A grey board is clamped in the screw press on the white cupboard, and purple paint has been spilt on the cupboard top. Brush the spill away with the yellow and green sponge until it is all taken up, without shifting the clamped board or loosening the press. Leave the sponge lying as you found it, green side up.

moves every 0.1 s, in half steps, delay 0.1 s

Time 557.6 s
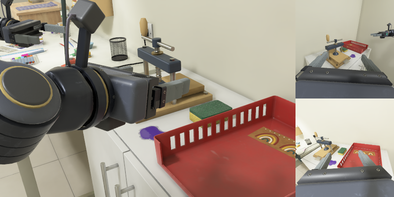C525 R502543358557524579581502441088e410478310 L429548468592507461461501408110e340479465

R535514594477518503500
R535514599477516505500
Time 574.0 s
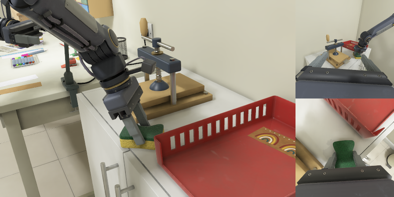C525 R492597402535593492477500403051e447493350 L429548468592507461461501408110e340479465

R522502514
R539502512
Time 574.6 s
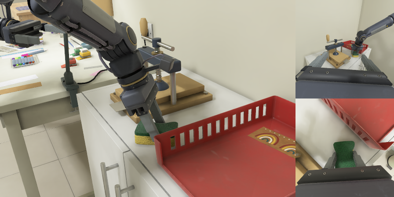C525 R502597404534594492477500403051e451498352 L429548468592507461461501408110e340479465

R493502482
R473502478
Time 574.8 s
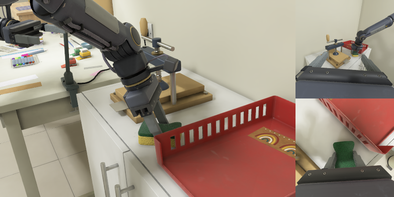C525 R503597403534594492477500403051e452498351 L429548468592507461461501408110e340479465

R458502477
R447502479
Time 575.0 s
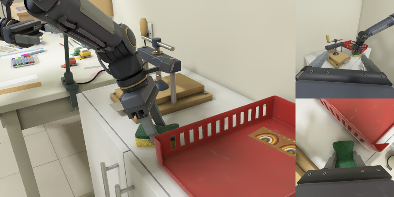C525 R500597401535594492477500403051e450497350 L429548468592507461461501408110e340479465

R449502488
R456502498
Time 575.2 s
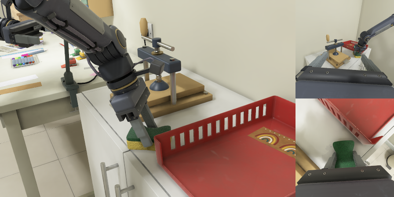C525 R495597399535593492477500403051e448494349 L429548468592507461461501408110e340479465

R477502505
R498502510
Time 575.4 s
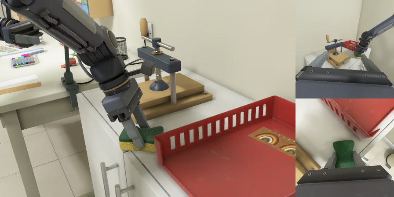C525 R491597400535593492477500403051e446493348 L429548468592507461461501408110e340479465

R524502513
R541502513
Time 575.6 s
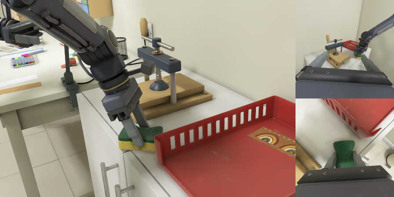C525 R492597401535593492477500403051e447493349 L429548468592507461461501408110e340479465

R549502505
R548502501
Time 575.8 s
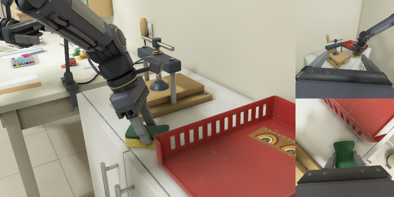C525 R497597402534594492477500403051e449495350 L429548468592507461461501408110e340479465

R533500499
R511502497
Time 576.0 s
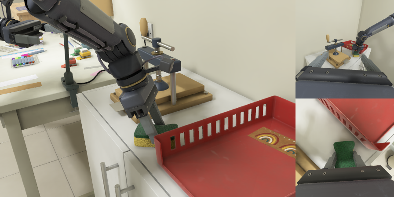C525 R502597402534594492477500403051e450497351 L429548468592507461461501408110e340479465

R489502491
R471502484
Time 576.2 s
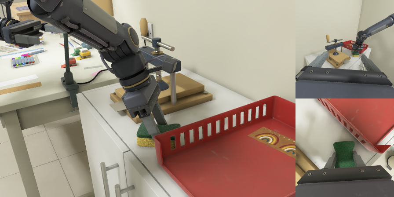C525 R502597402534594492477500403051e451497350 L429548468592507461461501408110e340479465

R455502477
R449502474
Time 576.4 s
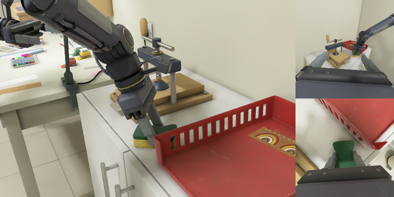C525 R499597401535594492477500403051e450496349 L429548468592507461461501408110e340479465

R455502480
R463502488
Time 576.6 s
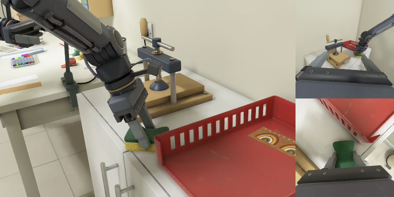C525 R494597398535593492477500403051e447493348 L429548468592507461461501408110e340479465

R482502501
R500502511
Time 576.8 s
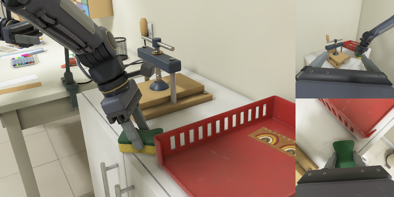C525 R491597398535593492477500403051e446492347 L429548468592507461461501408110e340479465

R522502514
R538500516501498501500
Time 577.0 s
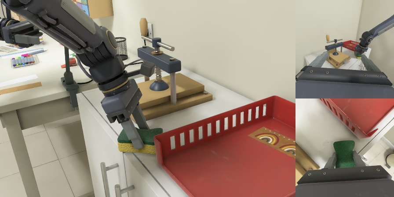C525 R492597399534593492477500403051e446492348 L429548468592507461461501408110e340479465

R537490515500488500500
R525480512500478500500
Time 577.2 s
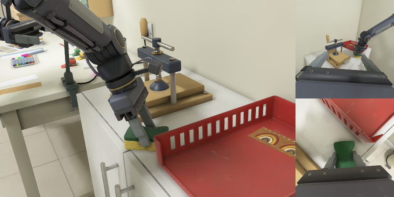C525 R496596401534594492478500402051e448494349 L429548468592507461461501408110e340479465

R520476512500474500500
R522474514500474500500
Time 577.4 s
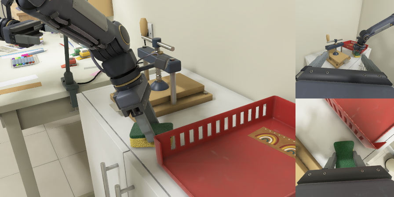C525 R499594402535594495487500401051e449495348 L429548468592507461461501408110e340479465

R528478520500474500500
R535484522501472499500
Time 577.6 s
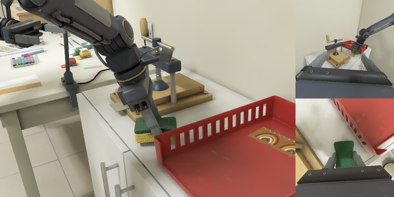C525 R502592404535594498497499400051e449495346 L429548468592507461461501408110e340479465

R539492526501472499500
R543496527500474500500
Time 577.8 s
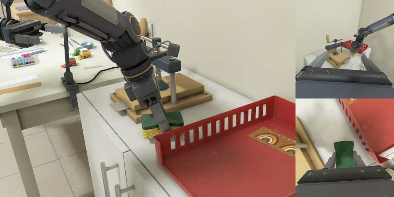C525 R506590406535594502508500400051e451496346 L429548468592507461461501408110e340479464

R545498532500474500500
R545498529500474500500
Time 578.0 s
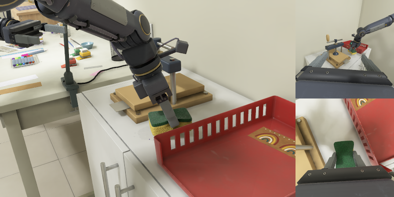C525 R511590410534594505517499402051e453499346 L429548468592507461461501408110e340479465

R545498529501474499500
R545498529501472499500
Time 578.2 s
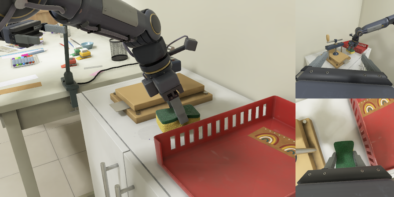C525 R516590413534594509527499404051e456503347 L429548468592507461461501408110e340479464

R542500529500472500500
R536500526500476500500
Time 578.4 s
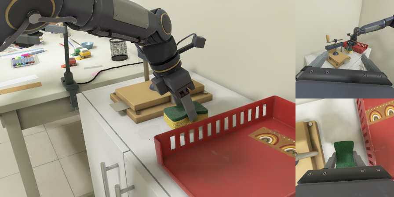C525 R520590416533594513537500407051e459507348 L429548468592507461461501408110e340479464

R522498514501486499500
R507498504501494499500
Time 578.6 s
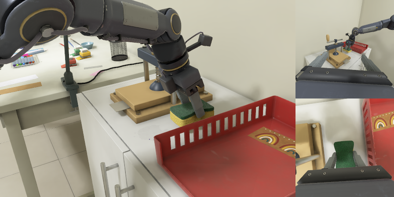C525 R524591419531594515544500410051e462511349 L429548468592507461461501408110e340479464

hold
R499498499
